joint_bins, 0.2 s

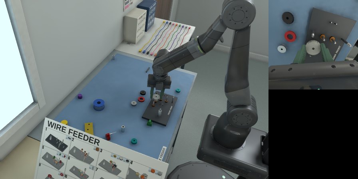R joints -5 28 107 0 45 74, 445 -34 913, 1 0 -100, -94 -35 -1, 38. Torso joints 440. Base. Camera 253 843 1688, 26 -72 -64, -92 -39 7

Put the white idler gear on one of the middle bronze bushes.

128 130 129 128 126 128 64 128 128 128 128
